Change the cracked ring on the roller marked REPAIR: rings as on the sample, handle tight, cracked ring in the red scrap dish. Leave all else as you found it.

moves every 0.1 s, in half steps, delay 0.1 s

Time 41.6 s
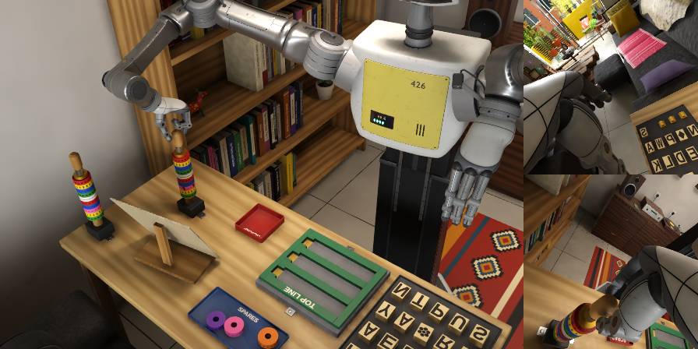C539 R424721573500600500586499551023t514523634i517578636m507547580r489544571e455642620 L579664426500600500556500583104t509510633i525388635m506387635r489387631e673650427

R505500504499612502500
R505500504499614502500
R506500502497614500500
R503500503497612500500e539508554
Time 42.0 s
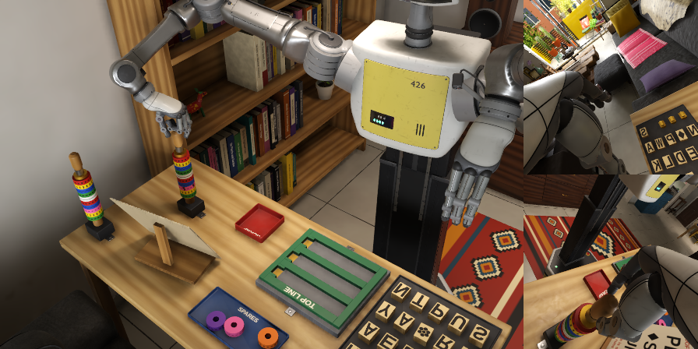C539 R424721573500600501596501471023t514523634i517578636m507547580r489544571e461643631 L579664427500600500556500583104t509510633i525388635m506387635r489387631e673650427

R503500503499612502500
R504500501499614502500
R506500502497614500500e557502554
R504500501497614500500
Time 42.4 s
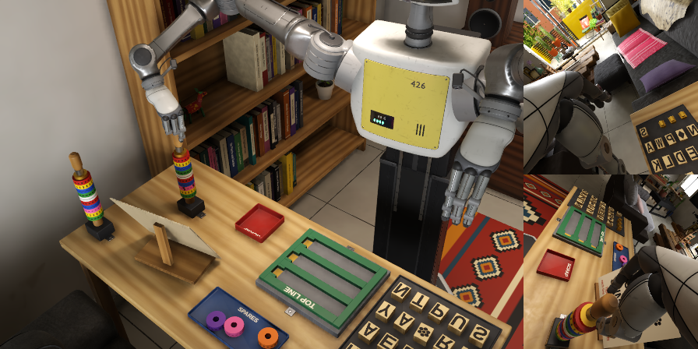C539 R424721573500600502544501410023t514523634i517578636m507547580r489544571e475644647 L579664427500600500556500583104t509510633i525388635m506387635r489387631e672650427

R504498501497606503500
R504498501497592503500e526464506
R504498498496560502500
hold
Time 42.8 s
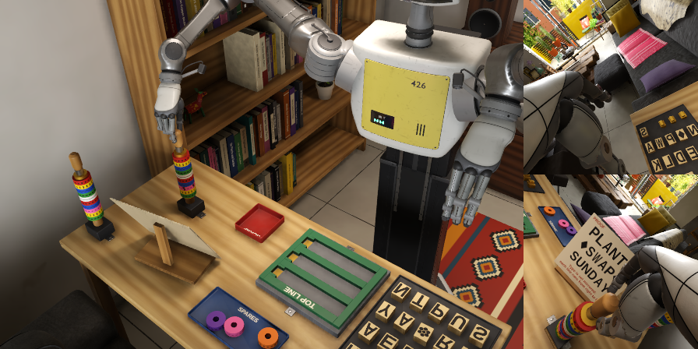C539 R424721573501600501469501405023t514523634i517578636m507547580r489544571e488640656 L579663427500600500556500583104t509510633i525388635m506387635r489387631e672650427

hold
hold
Rt500501500i500497499
R506498502500498500500t501504500i500494499
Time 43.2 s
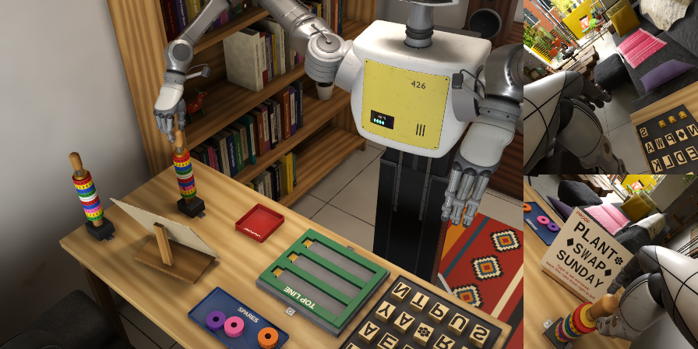C539 R424721572500600500459500409023t514523634i517578636m507547580r489544571e490638656 L579664426501600500556500583104t509510633i525388635m506387635r489387631e672650427

R506500502500496500500t501507500
R503500503500494500500t501504500i500496500
R502500501500494500500t501503500i500501500
R502500501500494500500t501503500
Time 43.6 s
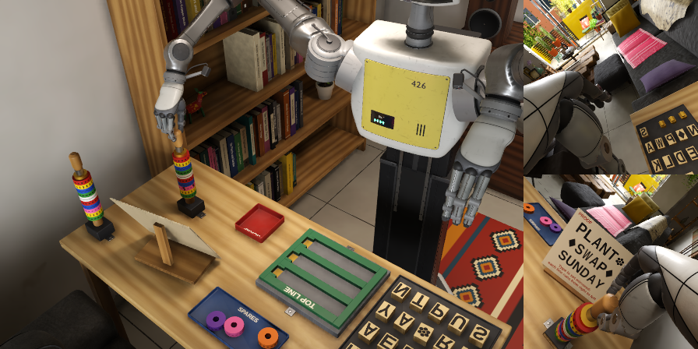C539 R424721573500600500462500408015t515529634i517573635m507547580r489544571e490639656 L579664426500600500556500583104t509510633i525388635m506387635r489387631e672650427

R504500501500482500500t500499500i499500500
R504500501500464500500t500505499i500493499m500500499
R504500501502432501500t501511497i502487497m500500497r500500497e442538474
R504502501502406501500t501517495i502483495m500500496
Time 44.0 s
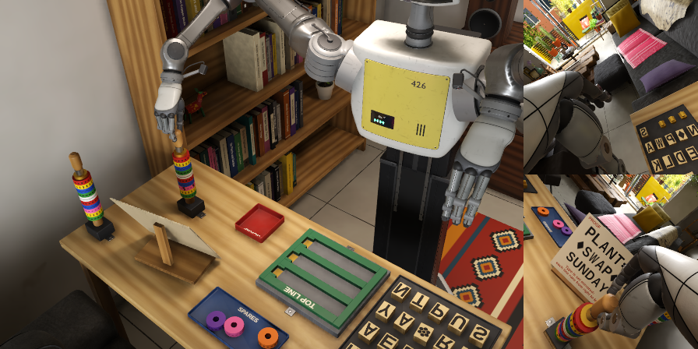C539 R424721573500600500476500403014t515529634i516572635m507547580r489544571e488641656 L579664426500600500556500583104t509510633i525388635m506387635r489387631e672650427

R502500501500394500500t501515496r500500497
R503500500500390500500t501515496m500500497r500500497
R503500500501390498500t501515496m500500497r500500497
R503500500501390498500t501515496i503484496m500500497r500500497
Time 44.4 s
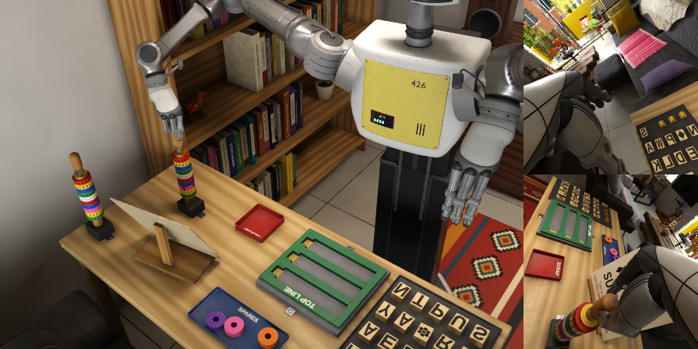C539 R424721573499600500549500413012t515531634i516571635m507547575r489544567e474645647 L579664427500600500556500583104t509510633i525388635m506387635r489387631e672650427

R504500501503392500500t501515496m500500497r500501497
R506500499503392500500t501515496m500500497r500501497
R506500499503390500500t501515496m500500497r500501497
R506500499503390500500t501516495m500501497r500501498
